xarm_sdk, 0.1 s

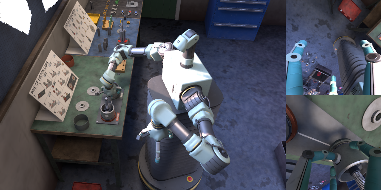R 408 -281 48, -9 -28 -96, -28 -91 29, 58, tips 0 -3 131, 46 27 141, -47 26 140. L 305 368 385, 0 0 -100, 72 -70 0, 142, tips 0 82 147, 71 -41 147, -71 -41 147. Base. Camera 551 954 1390, -20 -65 -73, -96 27 2
right.set_servo_cartesian([408.0, -281.3, 48.0, 162.9, 0.3, -17.3])
right.set_gripper_position(346)
right.move_thumb(0.0, -3.5, 130.6)
right.move_index(46.4, 26.6, 141.4)
right.move_middle(-47.0, 26.2, 140.2)
left.set_servo_cartesian([304.6, 368.1, 384.8, -180.0, 0.0, 45.7])
left.set_gripper_position(850)
left.move_thumb(0.0, 82.0, 146.6)
left.move_index(71.1, -41.0, 146.5)
left.move_middle(-71.1, -41.0, 146.5)
base.move(0.0, 0.0, 0.0)

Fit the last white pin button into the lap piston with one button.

right.set_servo_cartesian([407.2, -284.0, 50.5, 162.9, 0.2, -17.2])
right.move_thumb(0.0, -3.6, 130.6)
right.move_index(47.4, 27.4, 142.3)
right.move_middle(-44.3, 26.1, 142.5)
left.set_servo_cartesian([304.6, 368.0, 384.9, -179.9, 0.0, 45.7])
base.move(0.1, 0.0, 0.0)
